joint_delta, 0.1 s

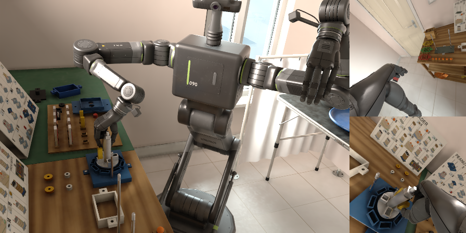R joints 96 50 -106 124 49 -96 119, 439 -241 97, 2 -1 -100, 74 -67 2, 9, tips 15 30 124, 15 64 126, 6 44 71, -10 40 65, -22 39 58. L joints 111 62 -48 91 81 -115 24, 420 396 477, 0 0 -100, -100 0 0, 96, tips 15 12 123, 21 -106 124, 4 -106 125, -13 -107 122, -28 -104 102. Torso joints 275. Base. Camera 1345 381 816, -82 -32 -47, -40 91 8

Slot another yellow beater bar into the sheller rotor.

R523512519512527487476501t501500500i500499500m500500502r500500500l501500501 B500500500
